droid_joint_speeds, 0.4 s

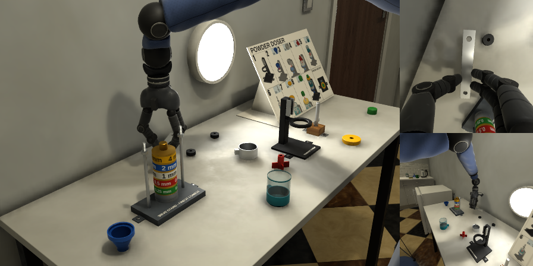R joints 108 16 -122 79 -67 21 -60, 903 -79 78, 1 -1 -100, -84 -54 0, 17, tips 0 -21 176, 15 19 178, -15 19 177. Torso joints 620. Base. Camera -2 564 604, 69 -60 -41, -66 -75 -2

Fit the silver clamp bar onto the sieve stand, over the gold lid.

[0.22, 0.02, 0.19, 0.25, -0.22, 0.07, 0.42, 0.98, 0.000, 0.000, 0.000, 0.000, 0.000, 0.000, 0.000, 0.000, 0.000, 0.001, 0.000, 0.000, 0.000]
